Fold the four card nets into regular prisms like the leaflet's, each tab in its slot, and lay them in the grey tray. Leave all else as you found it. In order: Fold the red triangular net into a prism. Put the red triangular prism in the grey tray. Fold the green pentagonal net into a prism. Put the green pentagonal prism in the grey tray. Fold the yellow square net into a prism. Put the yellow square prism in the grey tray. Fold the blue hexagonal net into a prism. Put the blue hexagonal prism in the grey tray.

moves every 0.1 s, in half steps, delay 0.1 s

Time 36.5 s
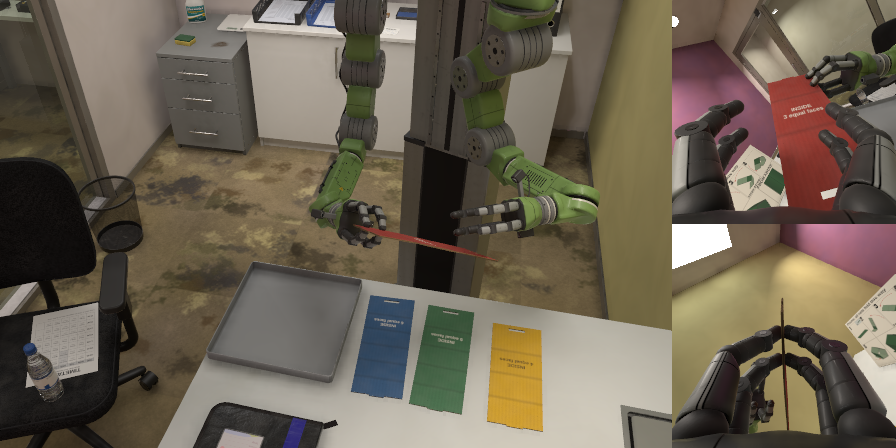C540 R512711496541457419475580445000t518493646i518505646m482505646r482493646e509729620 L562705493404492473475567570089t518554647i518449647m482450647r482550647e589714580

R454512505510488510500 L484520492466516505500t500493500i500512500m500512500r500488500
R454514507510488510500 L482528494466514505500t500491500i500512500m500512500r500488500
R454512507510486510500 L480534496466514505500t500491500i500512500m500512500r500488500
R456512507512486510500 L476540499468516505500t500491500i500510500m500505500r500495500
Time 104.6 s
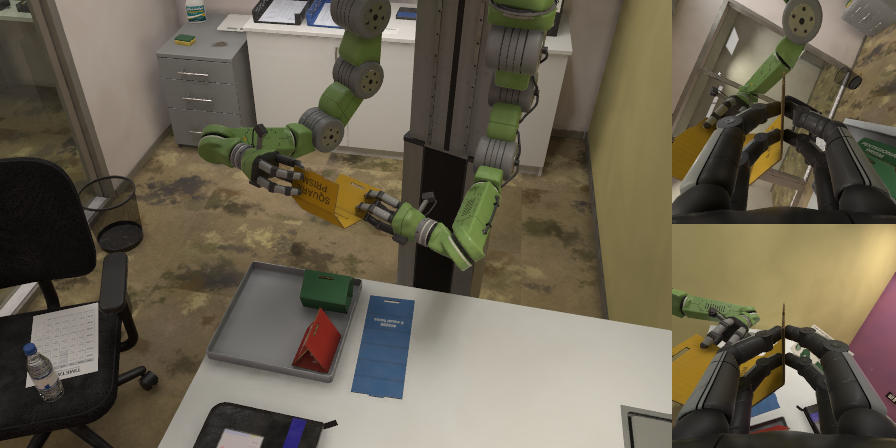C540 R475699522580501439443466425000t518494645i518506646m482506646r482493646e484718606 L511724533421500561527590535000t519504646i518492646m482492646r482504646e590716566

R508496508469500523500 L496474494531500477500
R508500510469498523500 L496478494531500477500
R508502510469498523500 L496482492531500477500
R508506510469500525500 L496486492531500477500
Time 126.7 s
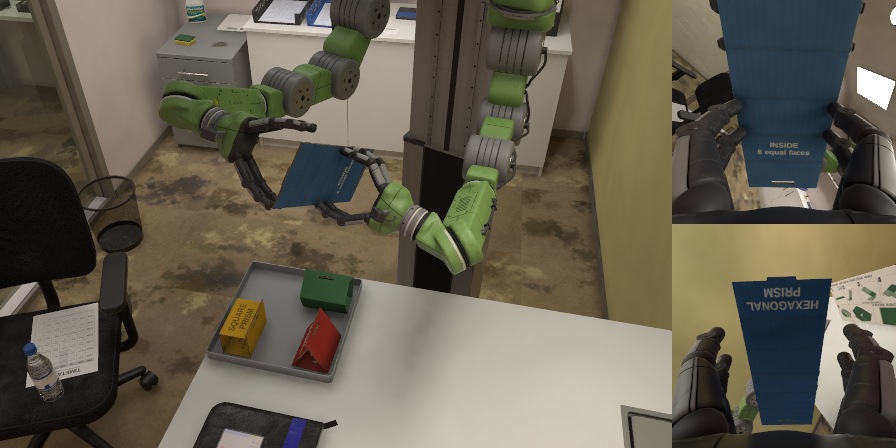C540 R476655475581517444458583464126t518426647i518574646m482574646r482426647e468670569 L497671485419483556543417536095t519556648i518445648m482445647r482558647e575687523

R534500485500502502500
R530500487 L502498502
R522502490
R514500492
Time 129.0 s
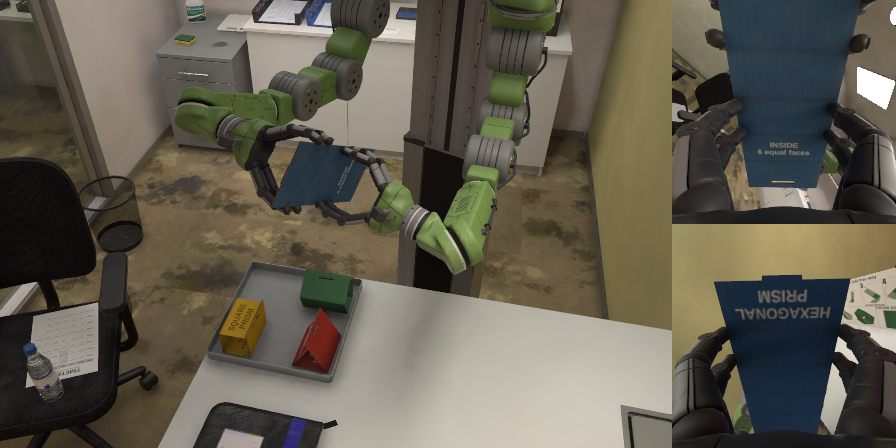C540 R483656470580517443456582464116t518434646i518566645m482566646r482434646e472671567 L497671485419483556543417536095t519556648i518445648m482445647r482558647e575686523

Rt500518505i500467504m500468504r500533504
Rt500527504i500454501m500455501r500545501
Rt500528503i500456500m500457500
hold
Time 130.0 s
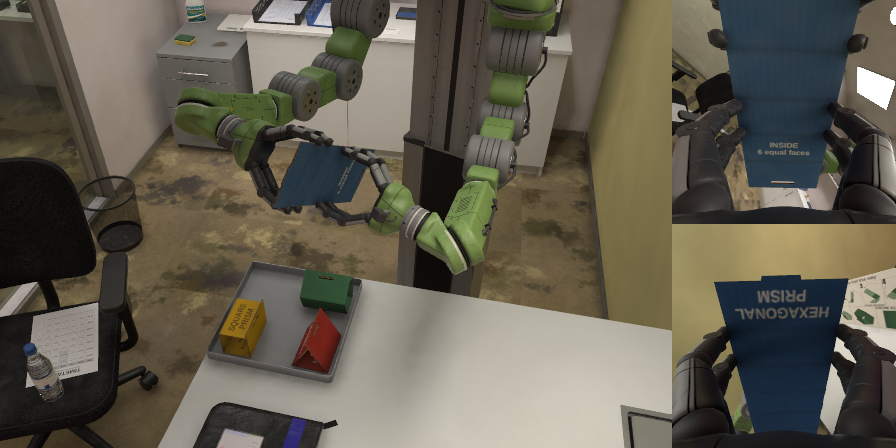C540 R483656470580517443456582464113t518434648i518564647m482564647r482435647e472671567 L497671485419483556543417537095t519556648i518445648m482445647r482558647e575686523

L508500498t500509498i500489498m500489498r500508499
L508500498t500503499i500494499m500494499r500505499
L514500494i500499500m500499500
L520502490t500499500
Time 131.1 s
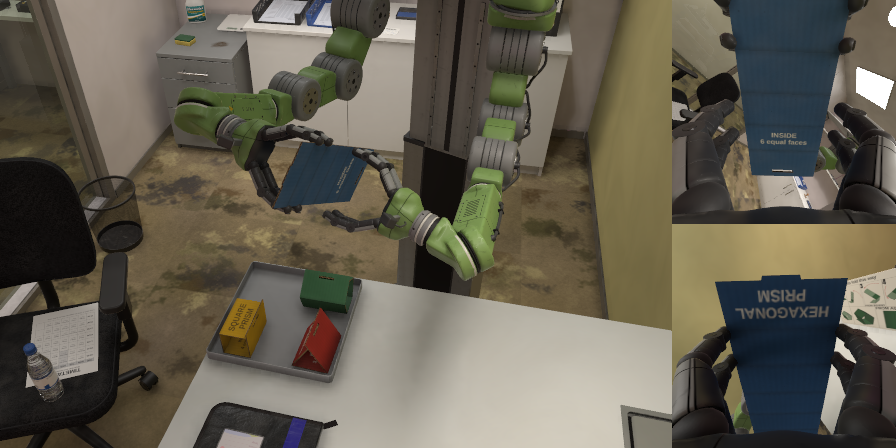C540 R482656470580517443456582464113t518434648i518564647m482564647r482435647e472671567 L501672483419483556543417536112t519564646i518436647m482436647r482564646e576686521

L500498506
hold
hold
hold
R502512508498506500500 L514502504494500496500t500495500i500505500m500506500r500494500
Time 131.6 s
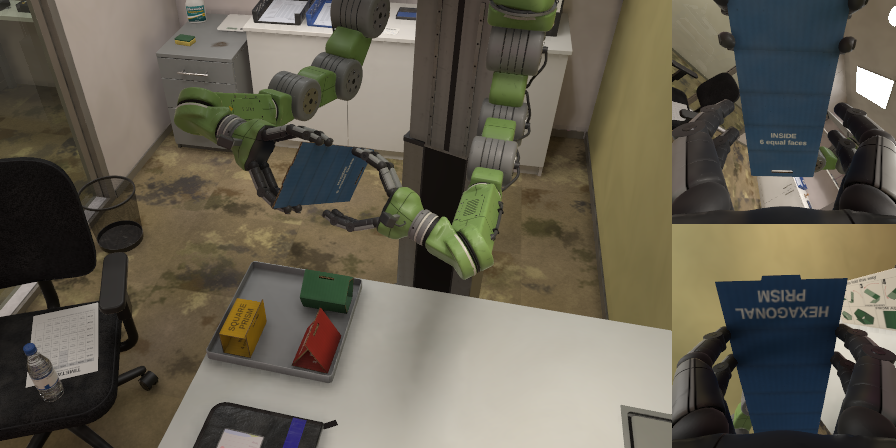C540 R482656470580517443456582464113t518434648i518564647m482564647r482435647e472671567 L501672483419483556543417536112t519564646i518436647m482436647r482564646e576686521

R502530510498512500500 L530504505486498492500t500489500i500511500m500511500r500488500
R502548516496518498500 L546508507478496486500t500489500i500512500m500512500r500488500
R500554522494520498500 L552510509472496483500t500491500i500511500m500512500r500488500
R497562524494522496500 L552514513468498481500t500495500i500512500m500512500r500488500
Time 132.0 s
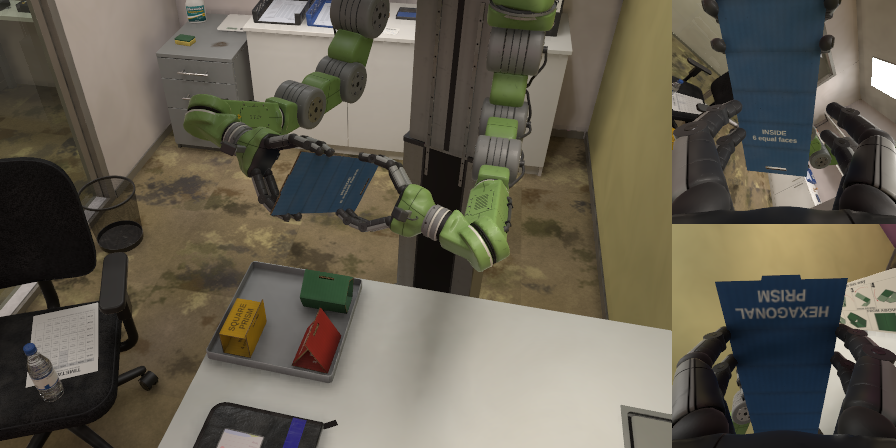C540 R482663471575516435454582466113t518434648i518564647m482564647r482435647e474679571 L507674483417495556536419546091t519554646i518446647m482447647r482553646e579686523

R496562522494522496500 L544518515468498481500t500496500i500512500m500512500r500487500
R496564522496522498500 L536524515470498481500t500495500i500512500m500512500r500488500
R496564522496524498500 L532528517470498481500t500493500i500512500m500512500r500488500
R496564522494524498500 L528532519468498483500t500491500i500512500m500512500r500489500
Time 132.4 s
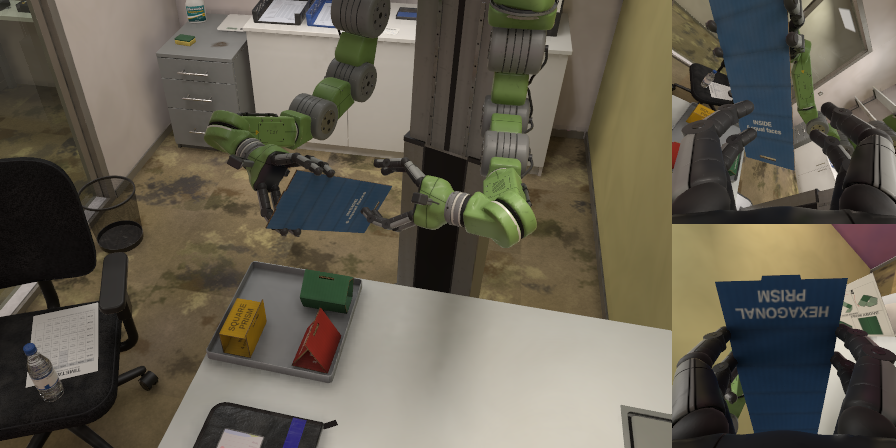C540 R481676475563512424450582471113t518434648i518564647m482564647r482435647e481694582 L516679486417518553524427563072t519548646i518460647m482460647r482539646e583686526

R496564522494524498500r500546500 L524536521468498483500t500491500i500505500m500505500r500495500
R498564522494522498500 L522542520470498481500t500489500i500505500m500505500r500495500
R498564522494522496500 L518546520470496481500t500488500i500504500m500503500
R496564520494524496500 L514550520470496481500t500495499i500511498m500510498r500490498
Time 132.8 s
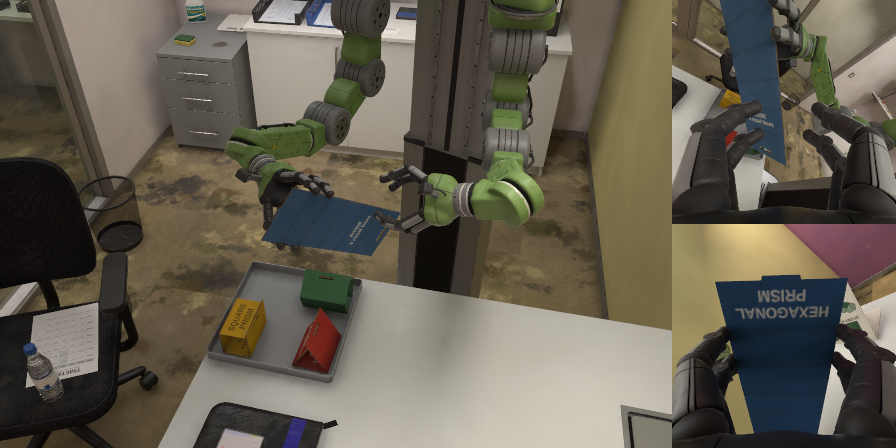C540 R480690479550508414447581477113t518434648i518564647m482564647r482435647e488705593 L521688489419538544514440578052t519536646i518468647m482468647r482531646e585688532

R496564520494524498500 L512554518468498481500t500499500i500502500m500502500r500499500
R496562520494524498500 L508560516468498481500t500499500i500502500m500502500r500498500
R496564522494524498500e521518528 L506566514470498481500t500490499i500510498m500510498r500490498e499546532
R498564520494524496500 L502570510470496481500t500499500i500498500m500498500r500502500
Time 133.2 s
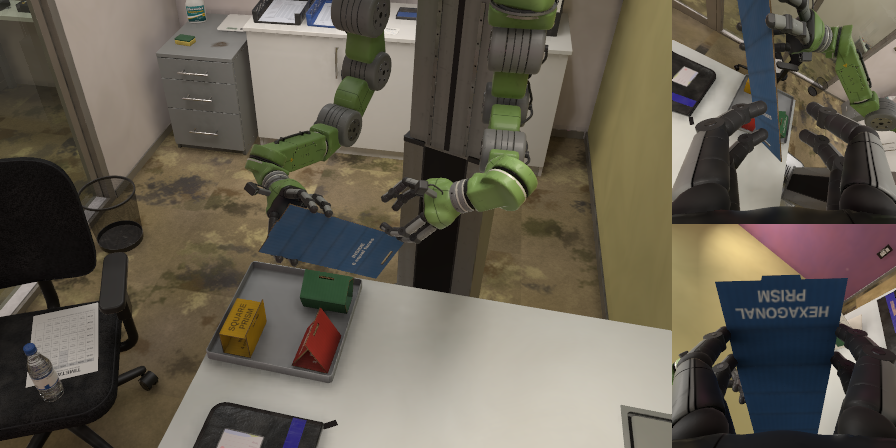C540 R478703482535504406445582483113t518434648i518564647m482564647r482435647e496713604 L523700492424557532505457590042t519531646i518473646m482473646r482527646e586694540

R498560520496522498500 L498568506472496483500t500499501
R500538514496514498500 L498544504482498490500t500503501
R500512506498506500500 Lr500504501
hold
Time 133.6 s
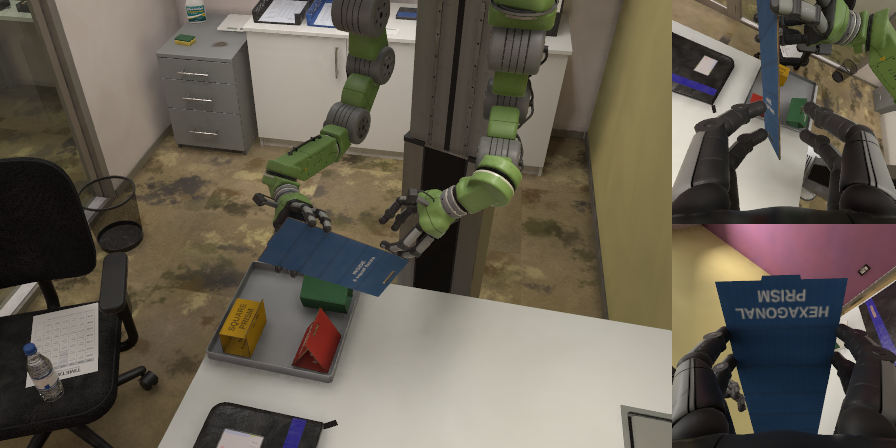C540 R477713485523501403444582487113t518434648i518564647m482564647r482435647e502717612 L523712492430568521500471596041t519529647i518472646m482472646r482528646e586703546

L502500502
hold
R500498504
hold
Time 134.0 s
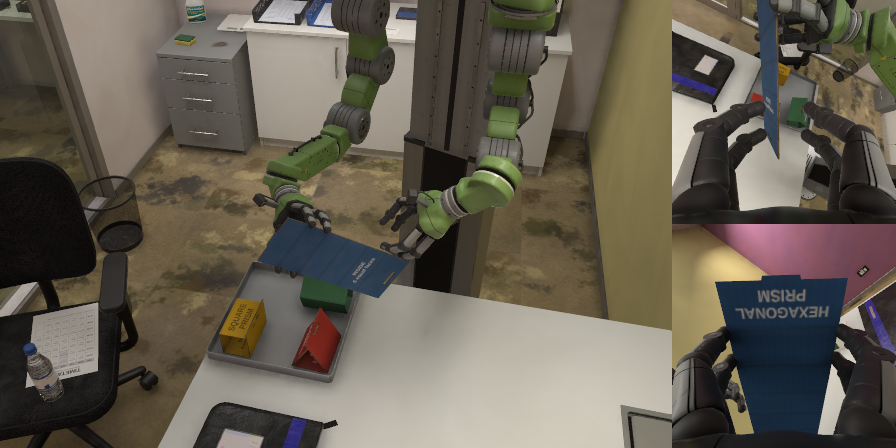C540 R477713484523501403444582488113t518434648i518564647m482564647r482435647e502717612 L523712492430568521500471596042t519529647i518471646m482471646r482529647e586703546

hold
R500524508498510498500 L494532502488498492500t500497500i500502500m500502500r500497500
R498550516496518498500 L488568498476496485500t500495500i500504500m500504500r500495500
R498566522494522498500 L482590496470496483500t500495500
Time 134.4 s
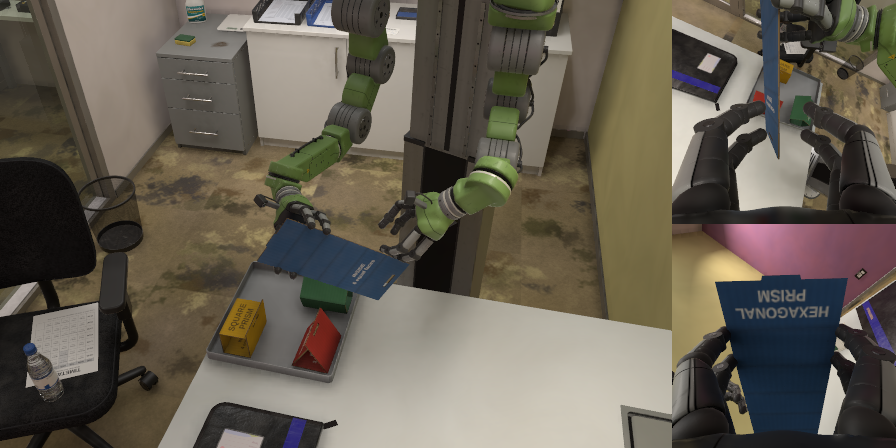C540 R477716485519501402444582490113t518434648i518564647m482564647r482435647e503718613 L522716492432572517498476597040t519528647i518472646m482472646r482528647e586704547

R498556520494522498500 L480586494468496483500t500495500i500504500m500504500r500495500
R498538512496516498500 L476568497468496481500t500495500i500504500m500504500r500495500
R500514506 L476546501470496483500t500495500i500504500m500504500r500495500
L476534501482498490500t500495500i500504500m500504500r500495500
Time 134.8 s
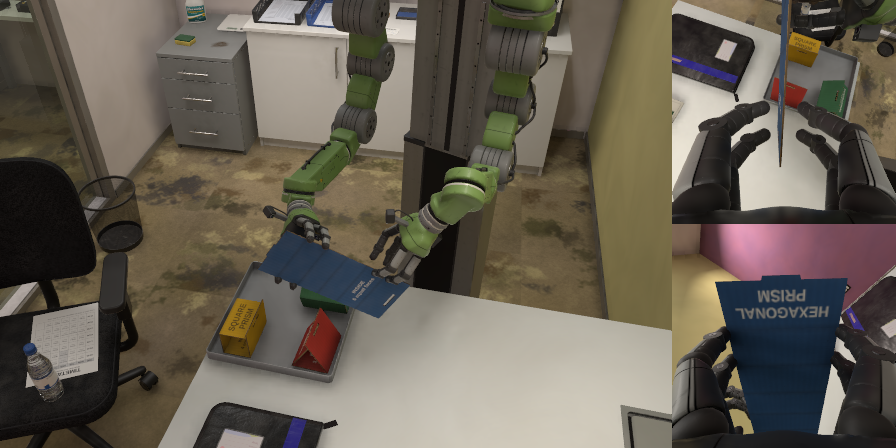C540 R476725488506497400444583494113t518434648i518564647m482564647r482435647e507722619 L518733490442581499495497600028t519521647i518477646m482477646r482522647e585714553

L478534500t500495500i500504500m500504500r500495500
R502500502 L482528500498500500500t500495500i500504500m500504500r500495500
L486520500t500495500i500504500m500504500r500495500
L494510502t500495500i500504500m500504500r500495500
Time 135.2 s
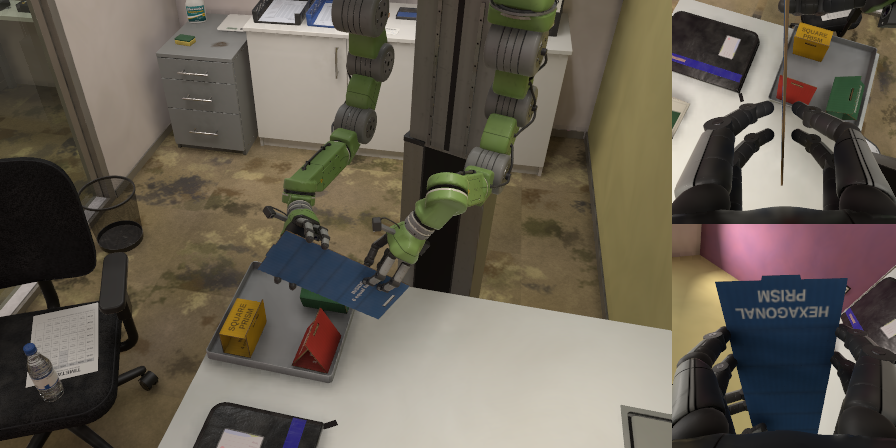C540 R476726488506497400444583494113t518434648i518564647m482564647r482435647e507722620 L514739490444583494494503600018t519515647i518481646m482481646r482517647e584717555

L498504504t500495500i500504500m500504500r500495500
Re500510498 Lt500495500i500504500m500504500r500495500e500498500
Lt500495500i500504500m500504500r500495500
Lt500495500i500504500m500504500r500495500
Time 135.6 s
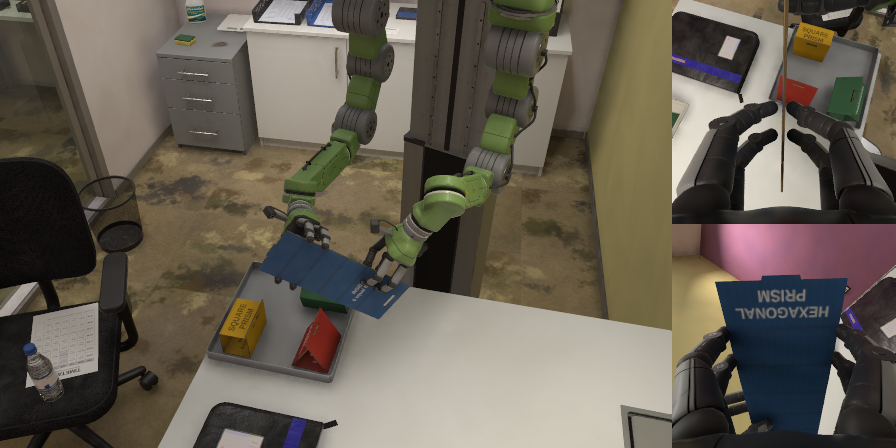C540 R476726488506497400444583494113t518434648i518564647m482564647r482435647e507723620 L513740490444583494494503600007t519509647i518486646m482486646r482511647e583717556

L500498500498502500500t500496500i500504500m500504500r500495500
R500498508504496500500 L502498500490512500500i500504500m500504500r500495500
R500498518506490500500 L502498502480528498500t500499500i500504500m500504500
R501500528510484500500 L502498502470544497500i500499500m500502501r500499500
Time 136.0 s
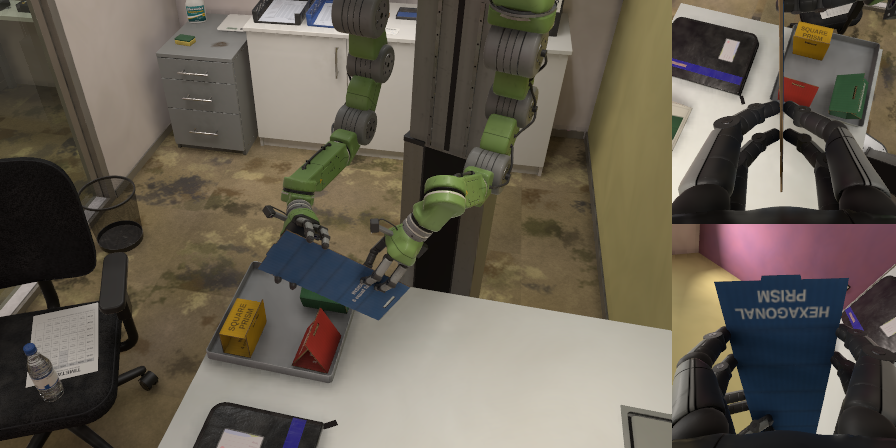C540 R476726489508499400444583494113t518434648i518564647m482564647r482435647e507723620 L513740490444583494500507600001t519506647i518489647m482489646r482507647e584717556

R503502534512480500500t500526502r500547500 L500498502462556497500t500490495i500513494m500512495r500486493
R505504534514478502500 L500498502458562495500t500481490i500525486m500523487r500474484
R509508534516478502500 L500500502458562495500t500476485i500535478m500532479r500465475
R513510532516478500500 L500498502458562495500m500530480r500466476
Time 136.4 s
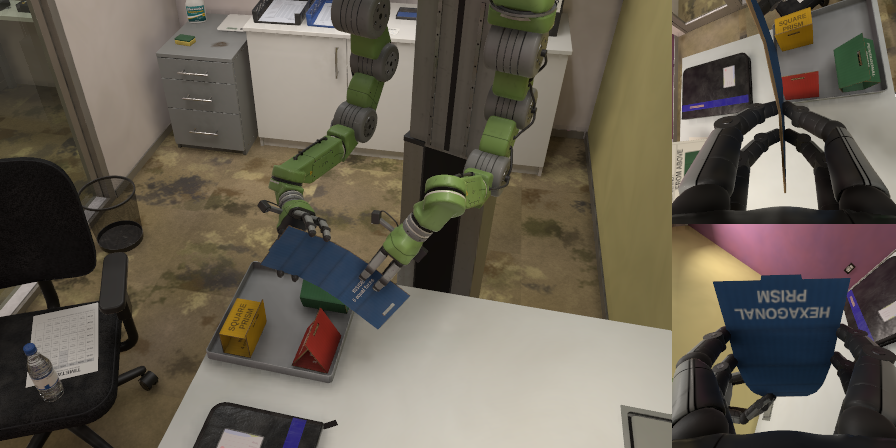C540 R477727496521507403444582494113t518435648i518564647m482564647r482435647e507721621 L513740490444583494538532587000t519503646i518490646m482492646r482506646e583718555

R515512530514478500500 L500496502456564497500
R519514528514478502500 L500498502456564495500t500479487r500467477
R521514526514480502500 L500498502458562495500m500529481
R524516523514480502500 L502498502458562495500
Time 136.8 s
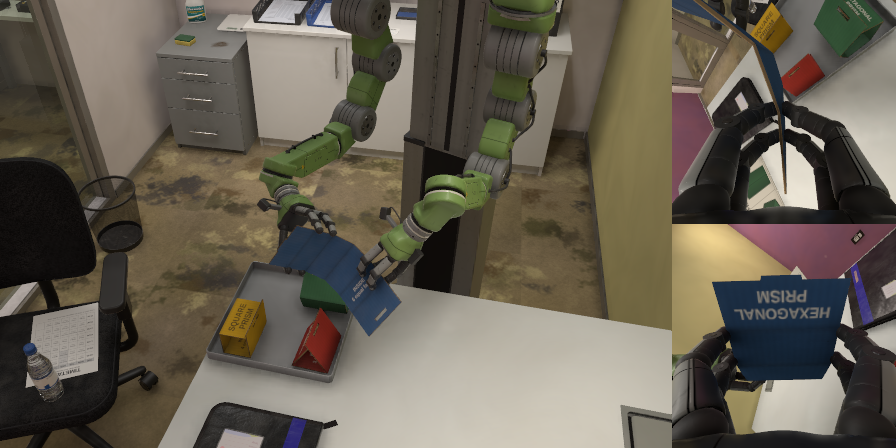C540 R480729502535517408444583494113t518435647i518564647m482564647r482435647e506720621 L513740490444583494570551549000t519502646i518490646m482493645r482505646e583720555

R524516519514480502500 L502498502458564495500
R526514515514478502500 L502498502456564495500
R528516513514478502500 L502498502456564495500
R528518509514478502500 L502498502456562497500
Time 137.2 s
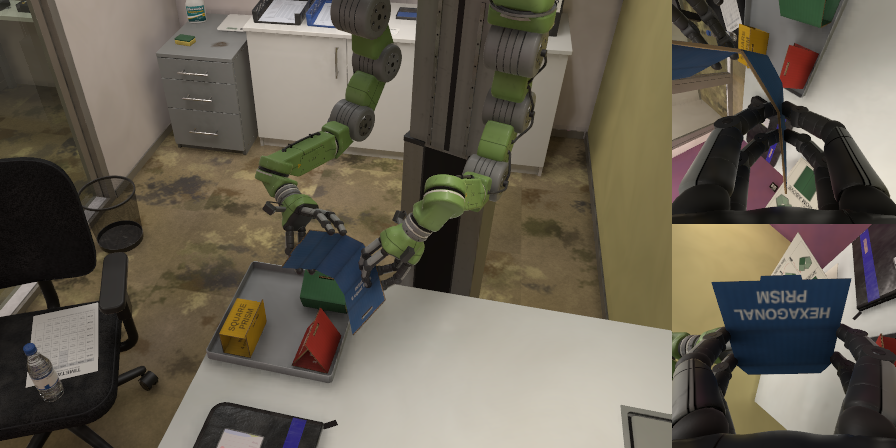C540 R486734505547525415445583494113t518435647i518564647m482564647r482435647e505719619 L513740490444583494583556498000t519502646i518490646m482493645r482505646e583721554

R530518505514480502500 L502498500456562497500
R530518501516480502500 L502498500456564495500
R530518497514480502500 L502498502458562495500
R524514495512482502500 L502498502464552497500
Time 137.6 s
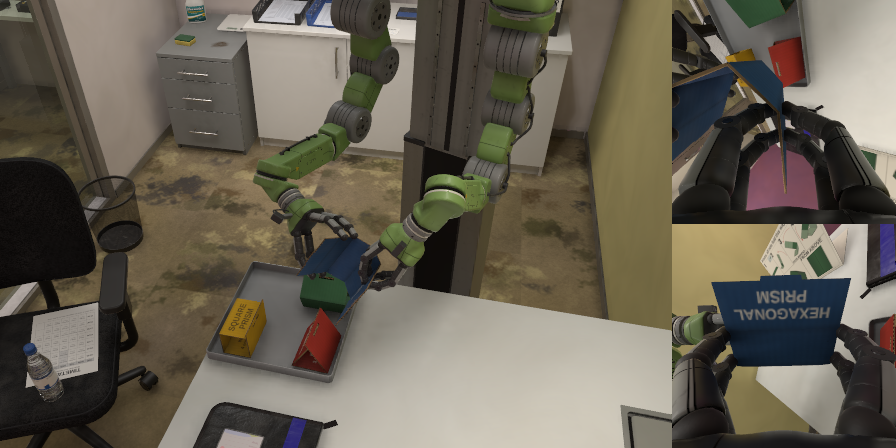C540 R492738506558533425444583494113t518434647i518564647m482564647r482435647e502718616 L513740490444583494572545447000t519502646i518490646m482493645r482505646e582722554

R518510496510486502500 L502498502472540497500
R510504500 L502498502484522498500
hold
hold
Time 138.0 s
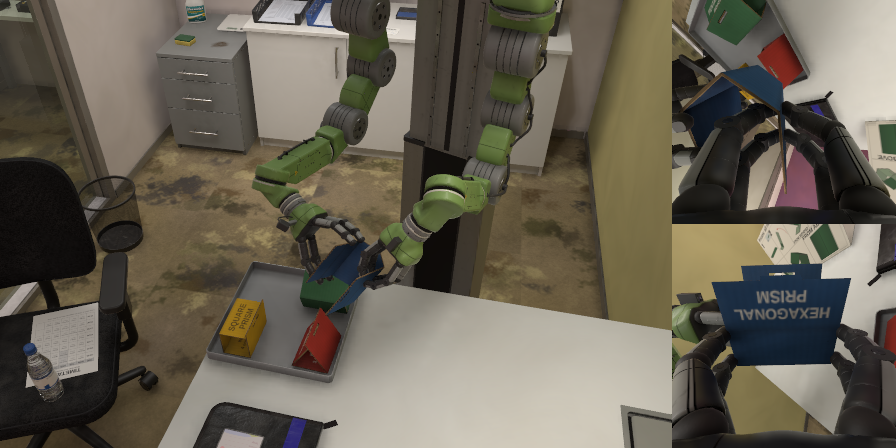C540 R495740505563537432444583493113t518434647i518564647m482564647r482435647e500717612 L513740490444583494558534426000t519502646i518490646m482493645r482505646e582723553

hold
hold
hold
hold
R504502498504496500500 L502498502492512500500
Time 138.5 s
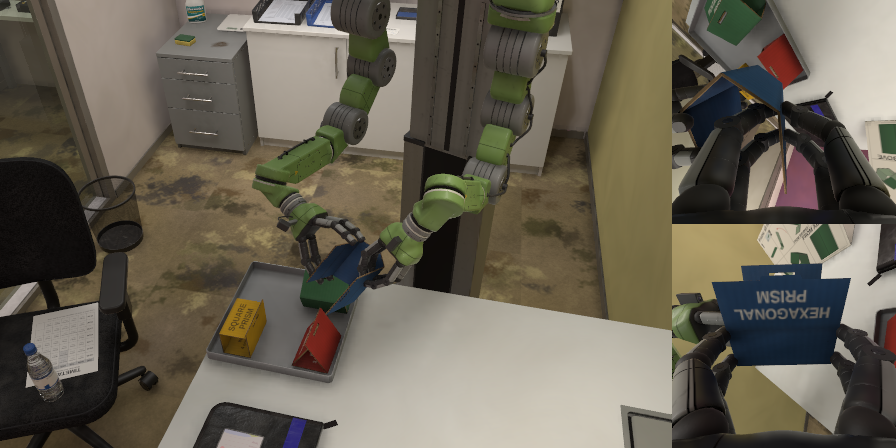C540 R495740506563537432444583494113t518434647i518564647m482564647r482435647e500717612 L513740490444583494558534426000t519502646i518490646m482493645r482505646e582723553

R508504498506492500500 L502498502484524500500
R512506494510488500500 L502498502474538497500
R512506494510486502500 L500498500470544497500
R510506494510488502500 L500498500472540497500
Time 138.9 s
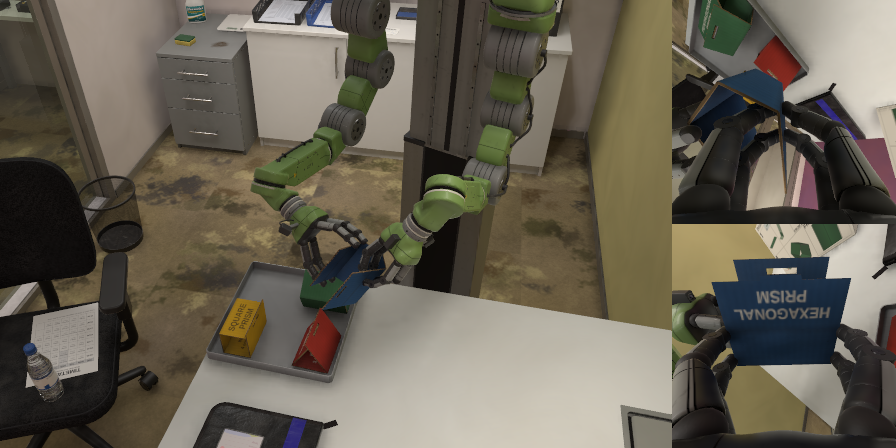C540 R497741504567540437444583494113t518434647i518564647m482564647r482435647e499716609 L513740490444583494543523413000t519502646i518490646m482493645r482505646e582723553

R508504496508490502500 L502498502478530500500
L502496504488518500500
hold
L502496502498502500500
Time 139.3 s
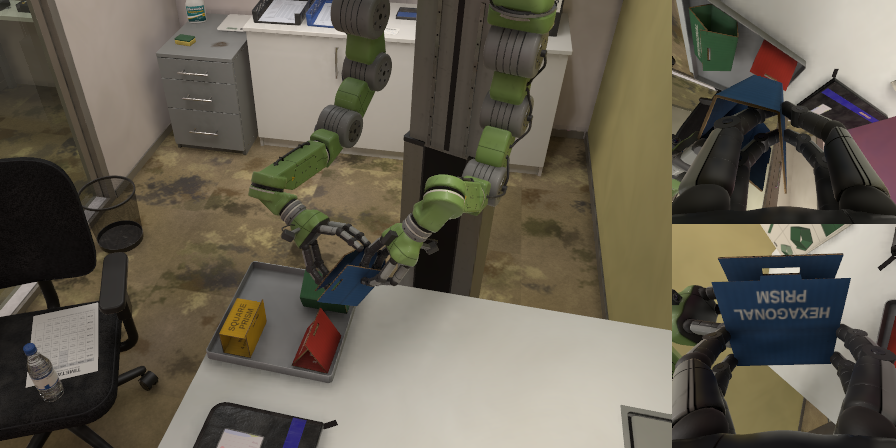C540 R498742504569543442444583494113t518434647i518564647m482564647r482435647e497715605 L513740490444583494527512404000t519502646i518490646m482493645r482505646e582724553

hold
Lt500480488r500466477
hold
hold
R496496506498502500500 L502498502508488502500
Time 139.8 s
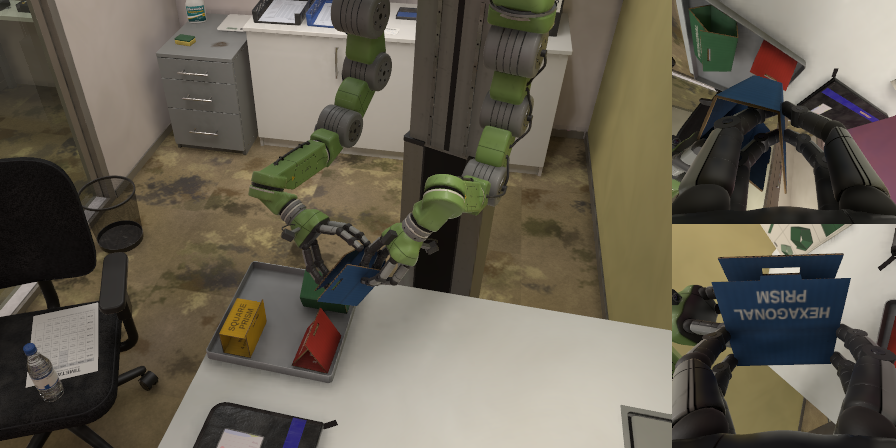C540 R498742504569543442444583494113t518434647i518564647m482564647r482435647e497715605 L513740490444583494527511404000t519502646i518490646m482493645r482505646e582724553

R490492510496508500500 L502498502518472502500
R484488512492514498500 L502498502528458503500i500535478
R480486514490516498500 L502496502536448505500
R478484514488518498500 L502496502540442505500
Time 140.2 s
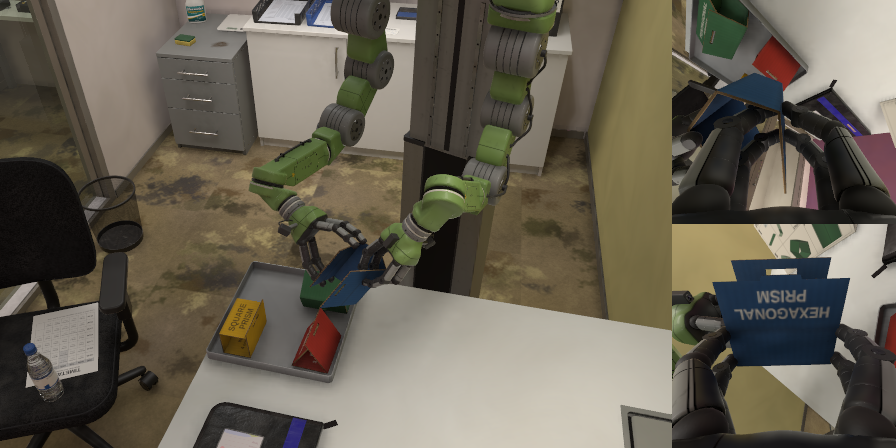C540 R496740505566540436444583494113t518434647i518564647m482564647r482435647e498716608 L513740490444583494546525415000t519502646i518490646m482493645r482505646e582723553

R476482511488518500500 L502498502540440505500
R476482507488518500500 L502498502540440505500
R474480503488518500500 L502498502540440505500
R474482499488520498500 L502498500540440505500
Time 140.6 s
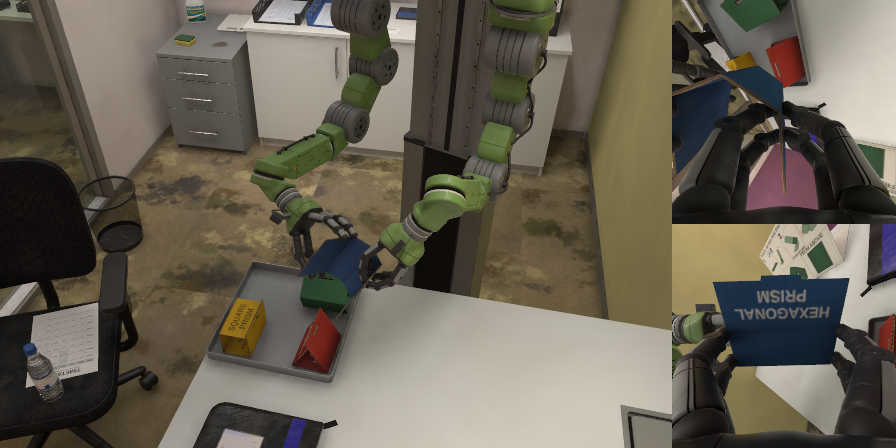C540 R490736506557533425444583494113t518434647i518564647m482564647r482435647e501717614 L513740490444583494574547453000t519502646i518490646m482492645r482505646e582722554

R474482497488520498500 L500498500540440505500
R476482495486520500500t501526503i499457500m499459500r499548500 L502500502540440503500
R478482494486518500500 L502498504538442503500
R482484494490516500500 L502498502532452505500
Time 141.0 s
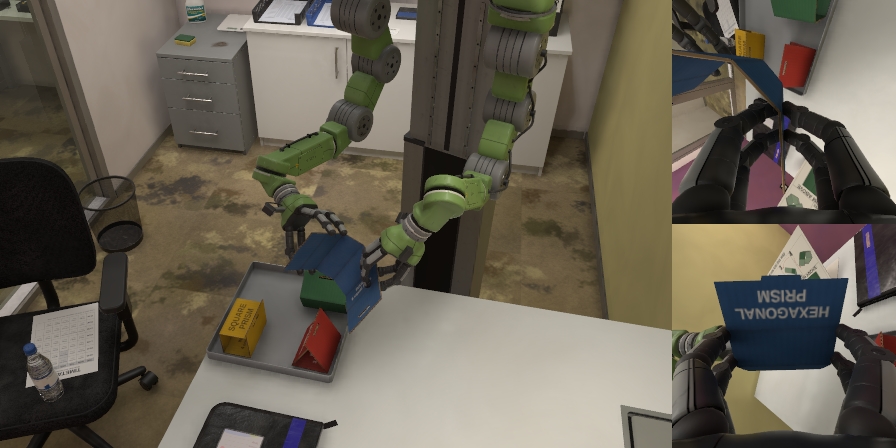C540 R484733505546525415444583494113t519434647i518564647m482564647r482435647e503718618 L513740490444583494583556502000t519503646i518490646m482492645r482505646e583720554

R486488494492512500500 L500498502524462505500
R494494496 L502498500514478502500
R498498500 L502498502
R500498502500502500500
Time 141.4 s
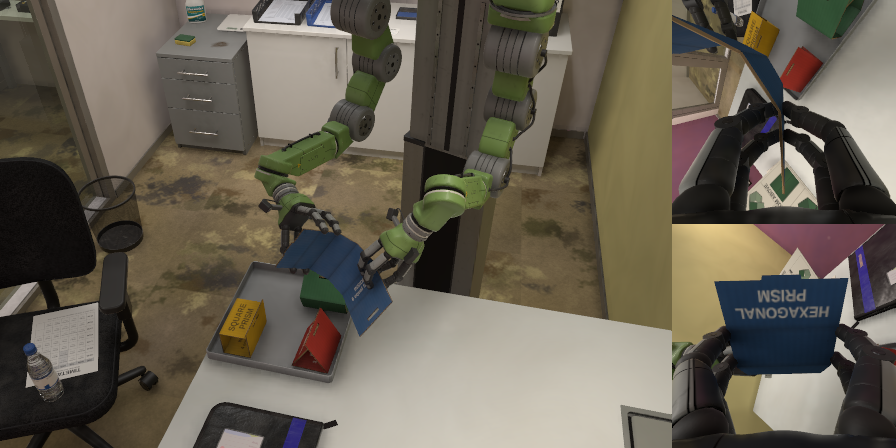C540 R482731503541521411444583494113t519434647i518564647m482564647r482435647e505719619 L513740490444583494578555529000t519503646i518490646m482492645r482505646e583719555

hold
hold
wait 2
R502500500 L502498500
hold
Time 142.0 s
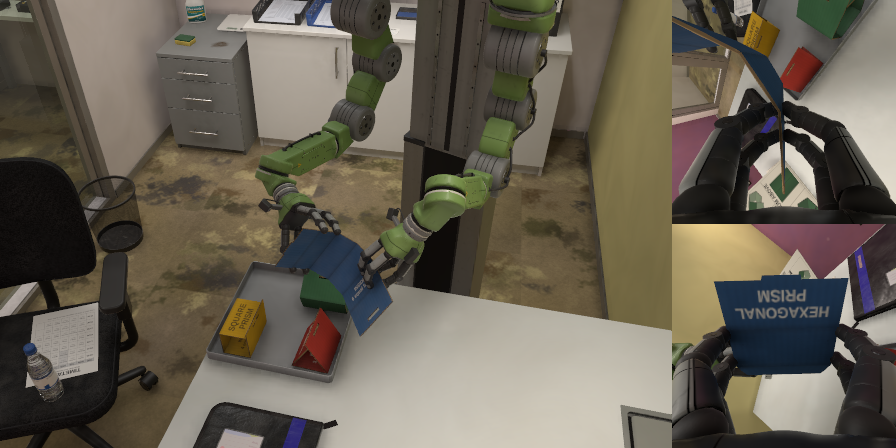C540 R482731503540521411444583494113t519434647i518564647m482564647r482435647e505719620 L513740490444583494578555529000t519503646i518490646m482492645r482505646e583719555

R502500500 L502498500
hold
L502498502500500500500
hold
Rt500513502i500478502m500479502r500524503
Rt499500500i500500501m500500501r500500501
Rt500499500i500501500m500501500r500499500
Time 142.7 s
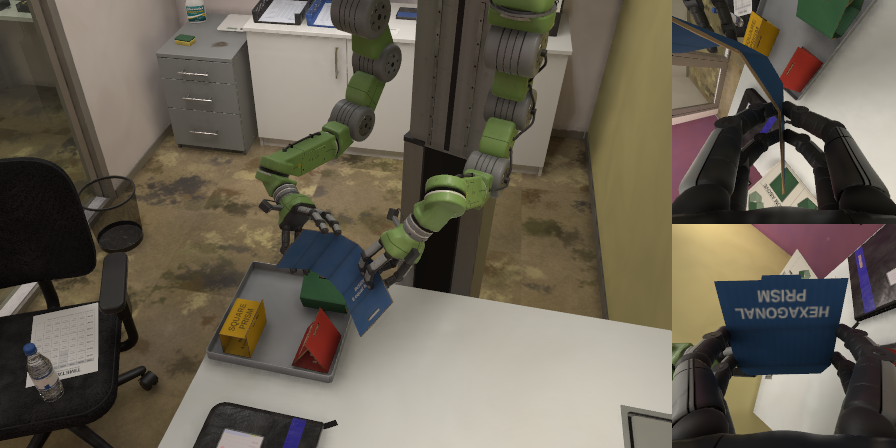C540 R482731503540521411444583494114t519434647i518564647m482564647r482434647e505719619 L513740490444583494578555529000t519503646i518490646m482492645r482505646e583719555

Rt500499500i500501500m500502500r500499500
Rt500498500i500501500m500501500r500499500
Rt500498500i500502500m500502500r500498500
Rt500495500i500508500m500507500r500494500
Rt500495500r500495500
Ri500505500
hold
R496496500
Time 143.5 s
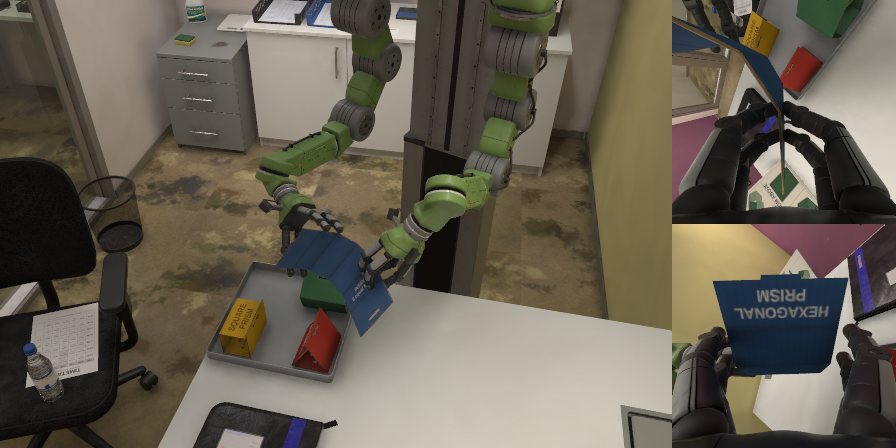C540 R482731503540521411444583494126t519426647i518574646m482573647r482426646e505719619 L513740490444583494578555529000t519503646i518490646m482492645r482505646e583719555

R490490496
R480482490
R472476483
R470476481 Lt499481488i500535477r500467477
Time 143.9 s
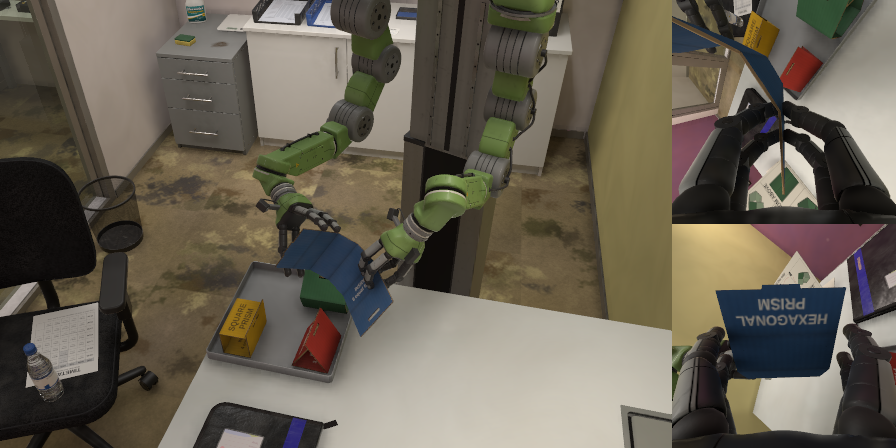C540 R480729502540521411444583494126t519426647i518574646m482574647r482426647e503719618 L513740490444583494578555529000t519503646i518490646m482492645r482505646e583719555

R474480485
R482486492500500500500
hold
hold
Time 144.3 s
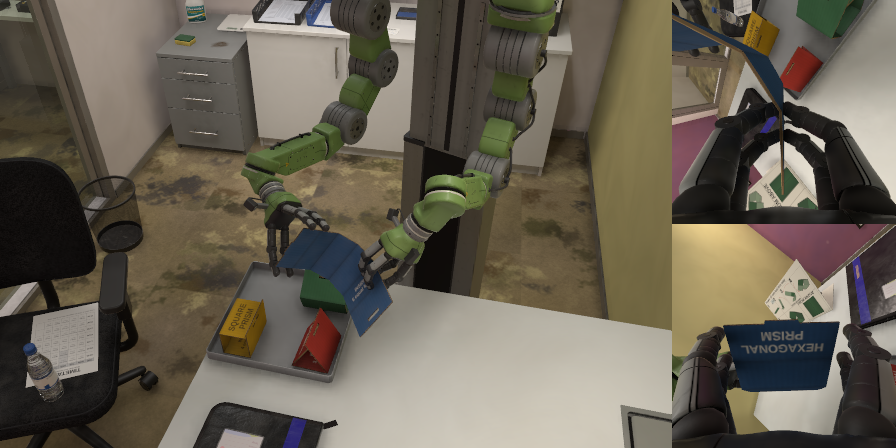C540 R474726498540521411444583494126t519426647i518574646m482574647r482426647e499717613 L513740489444583494578555529000t518503646i518491646m482492645r482505646e583719555

hold
hold
hold
R502496506498504500500t500503500i500497500m500498500r500503500 L500500500
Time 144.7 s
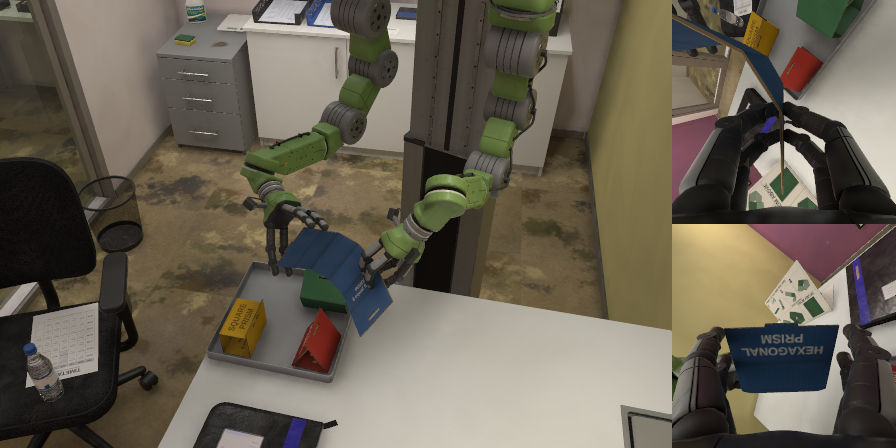C540 R474725498540521411444583494126t519426647i518574646m482574647r482426647e499717613 L513740490444583494578555529000t518503646i518491646m482492645r482505646e583719555

R502496510494506500500t500509500i500491500m500492500r500508500
R504496510t500512500i500488500m500489500r500512500
Rt500510500i500489500m500489500r500511500
Rt500504500i500499500m500500499r500500501
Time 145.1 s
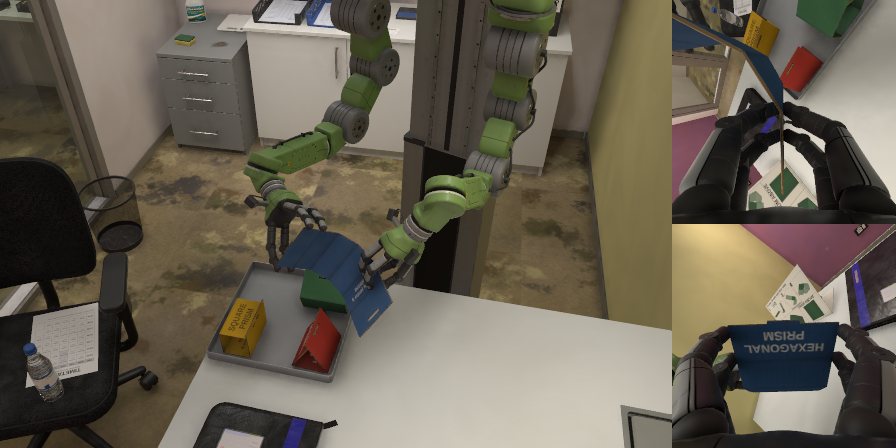C540 R474725500538519409444583494116t519434647i518566646m482566647r482434647e501718615 L513740489444583494578555529000t518503646i518491646m482492645r482505646e583719555

Rt500507503i500484504m500485504r500514504
Rt500518504i500467504m500468504r500532504
Rt500527504i500454501m500455502r500544501
Ri500457501m500457501
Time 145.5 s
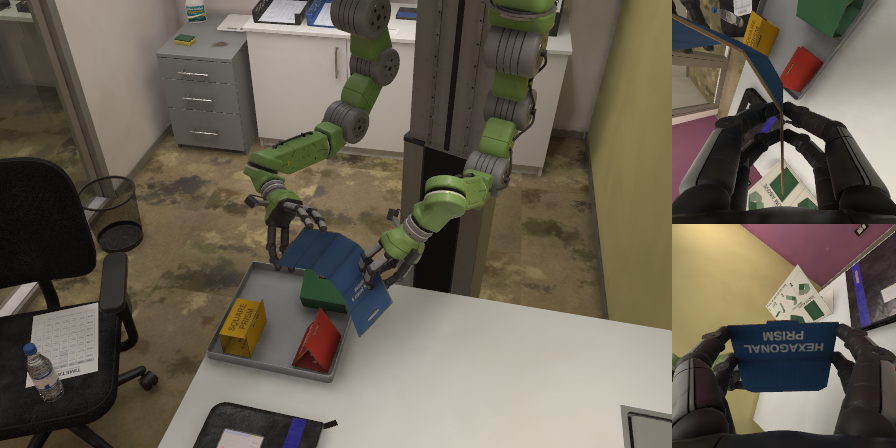C540 R474725499538519409444583494114t519434648i518564647m482564647r482435647e501718615 L513740489444583494578555529000t518503646i518491646m482492645r482505646e583719555

Rm500458501
Rm500459501 Lt500484492i500526485m500524487r500474485
Lt500494498i500510496m500509497r500491496
Lt500501500i500499500m500499500r500501500
Lt500501500i500499500
Lt500502499i500498499m500498499r500501499
Lt500502499i500498499m500498499r500501499
Lt500507500i500495500m500495500r500506500
Lt500512500i500491501m500490501r500512500
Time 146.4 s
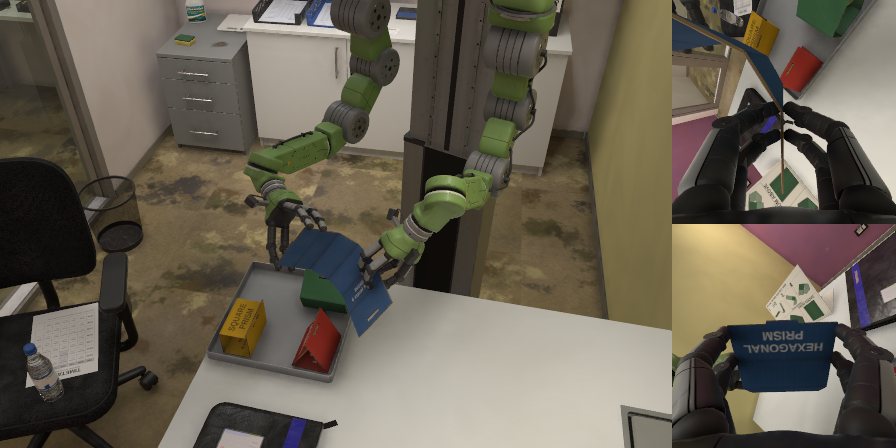C540 R474725499538519409444582494113t519434648i518564647m482564648r482435648e501718615 L513740489444583494578555529003t518507646i518488646m482489645r482507646e583719555

Lt500510500m500492501r500510500
Lt500506500i500496500m500496500r500507500
R500498504 Li500501500m500500501
R498498514 Li500502500m500501500
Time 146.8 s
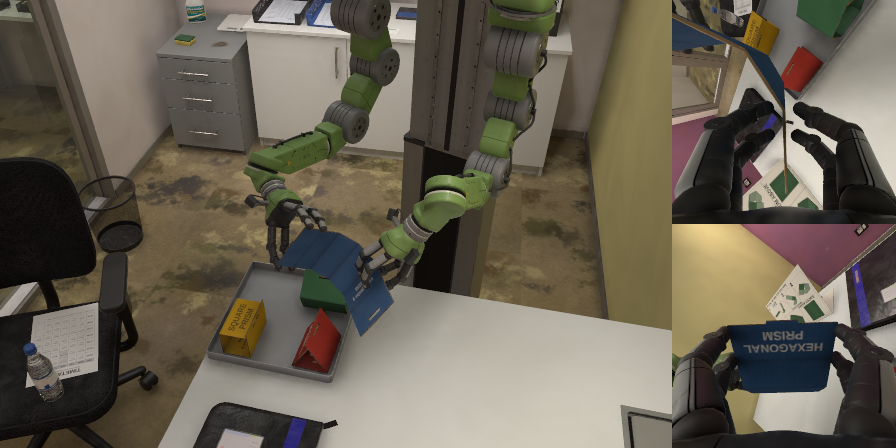C540 R474725500538519409444583493113t519434648i518564647m482564648r482435648e501718615 L513740489444583494578555529022t518518646i518480646m482481646r482517646e583719555

R495496524
R491494538
R489494546
R491494544
